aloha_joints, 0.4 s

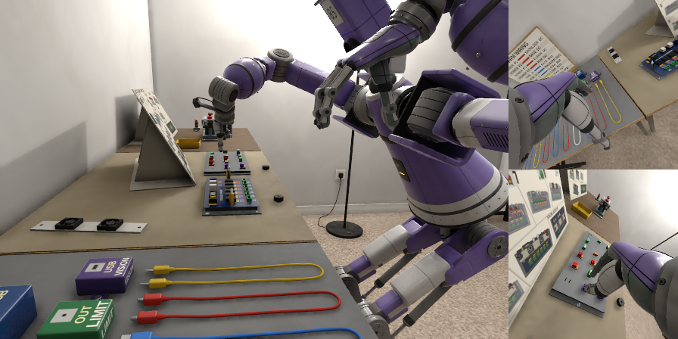R joints 154 31 -125 93 -89 104 -35, 551 -249 95, 0 -6 -100, -5 -100 6, 8, tips 15 30 125, 16 64 126, 6 44 75, -10 40 66. L joints 148 97 -61 127 100 -100 31, 348 368 259, 0 0 -100, -100 0 0, 96, tips 15 12 123, 21 -106 124, 4 -106 125, -13 -107 122. Torso joints 280. Base. Camera 567 865 317, -11 -96 -26, -99 11 1
[2.585, 1.693, -1.071, 2.218, 1.750, -1.752, 0.547, 1.00, 0.015, 0.012, 0.123, 0.021, -0.106, 0.124, 0.004, -0.106, 0.125, -0.013, -0.107, 0.122, 2.684, 0.533, -2.177, 1.621, -1.550, 1.820, -0.611, 0.09, 0.015, 0.030, 0.125, 0.016, 0.064, 0.126, 0.006, 0.044, 0.075, -0.010, 0.040, 0.066, 0.280, 0.000, 0.000, 0.000]

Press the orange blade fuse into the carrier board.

[2.584, 1.694, -1.071, 2.220, 1.749, -1.752, 0.547, 1.00, 0.015, 0.012, 0.123, 0.021, -0.106, 0.124, 0.004, -0.106, 0.125, -0.013, -0.107, 0.122, 2.729, 0.754, -2.257, 1.677, -1.702, 1.819, -0.733, 0.09, 0.015, 0.030, 0.125, 0.015, 0.063, 0.125, 0.006, 0.044, 0.075, -0.010, 0.040, 0.067, 0.280, 0.000, 0.000, 0.000]
